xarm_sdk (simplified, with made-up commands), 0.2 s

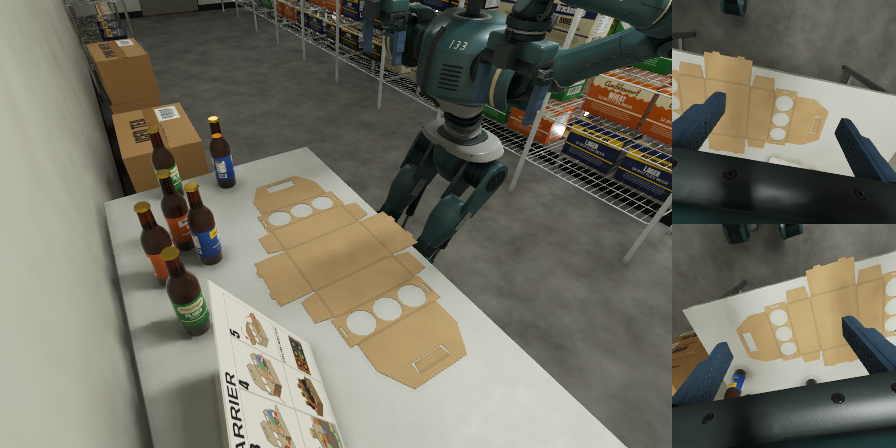R 349 42 1234, 0 0 -100, 0 100 0, 110. L 294 368 1215, 0 0 -100, 0 100 0, 110. Base. Camera 905 810 1507, -38 -66 -65, -87 49 1
right.set_servo_cartesian([349.3, 42.4, 1233.6, 179.9, 0.0, 180.0])
right.set_gripper_position(850)
left.set_servo_cartesian([294.1, 367.6, 1215.1, 180.0, 0.1, -179.9])
left.set_gripper_position(850)
base.move(0.0, 0.0, 0.0)

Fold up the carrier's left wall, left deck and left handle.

right.set_servo_cartesian([349.5, 43.0, 1233.5, 179.9, 0.0, 180.0])
left.set_servo_cartesian([294.3, 368.2, 1214.8, 180.0, 0.1, -179.9])
base.move(8.0, 34.7, 0.3)
